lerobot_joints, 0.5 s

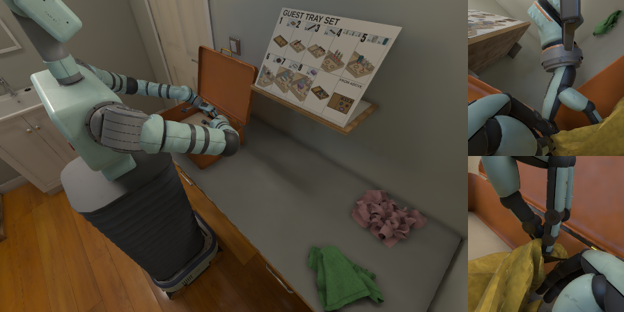R joints 54 27 -81 77 45 -31 82, 479 28 80, -14 43 -89, 95 30 0, 21, tips 12 23 104, 17 56 105, 3 56 105. L joints 40 40 -57 85 101 -31 -36, 488 60 139, 16 -34 -93, -39 84 -37, 0, tips 12 -45 101, 19 -49 107, 4 -33 99. Torso joints 386. Base. Camera -32 -741 836, 43 55 -72, 74 -67 -7
{"right_j1.pos": 54.4, "right_j2.pos": 27.1, "right_j3.pos": -81.1, "right_j4.pos": 76.6, "right_j5.pos": 44.6, "right_j6.pos": -30.8, "right_j7.pos": 82.1, "right_grip.pos": 26, "right_thumb_x.pos": 12.4, "right_thumb_y.pos": 22.8, "right_thumb_z.pos": 104.2, "right_index_x.pos": 17.4, "right_index_y.pos": 55.9, "right_index_z.pos": 105.2, "right_middle_x.pos": 3.3, "right_middle_y.pos": 56.2, "right_middle_z.pos": 105.3, "left_j1.pos": 40.4, "left_j2.pos": 39.9, "left_j3.pos": -56.7, "left_j4.pos": 84.7, "left_j5.pos": 101.1, "left_j6.pos": -31.1, "left_j7.pos": -36.5, "left_grip.pos": 0, "left_thumb_x.pos": 11.6, "left_thumb_y.pos": -44.6, "left_thumb_z.pos": 100.5, "left_index_x.pos": 19.2, "left_index_y.pos": -48.6, "left_index_z.pos": 106.9, "left_middle_x.pos": 4.2, "left_middle_y.pos": -32.7, "left_middle_z.pos": 98.8, "t1.pos": 386.1, "forward.pos": 0.0, "left.pos": 0.0, "turn_left.pos": 0.0}

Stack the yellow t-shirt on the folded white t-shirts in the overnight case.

{"right_j1.pos": 58.2, "right_j2.pos": 37.4, "right_j3.pos": -80.6, "right_j4.pos": 94.1, "right_j5.pos": 44.3, "right_j6.pos": -49.7, "right_j7.pos": 90.8, "right_grip.pos": 31, "right_thumb_x.pos": 12.4, "right_thumb_y.pos": 20.5, "right_thumb_z.pos": 104.2, "right_index_x.pos": 17.4, "right_index_y.pos": 58.3, "right_index_z.pos": 105.2, "right_middle_x.pos": 3.3, "right_middle_y.pos": 58.5, "right_middle_z.pos": 105.3, "left_j1.pos": 40.3, "left_j2.pos": 39.8, "left_j3.pos": -56.7, "left_j4.pos": 84.6, "left_j5.pos": 101.2, "left_j6.pos": -31.2, "left_j7.pos": -36.6, "left_grip.pos": 0, "left_thumb_x.pos": 17.9, "left_thumb_y.pos": -71.5, "left_thumb_z.pos": 80.8, "left_index_x.pos": 15.3, "left_index_y.pos": -17.3, "left_index_z.pos": 89.6, "left_middle_x.pos": 4.1, "left_middle_y.pos": -31.2, "left_middle_z.pos": 98.3, "t1.pos": 386.6, "forward.pos": 0.0, "left.pos": -0.2, "turn_left.pos": 0.0}
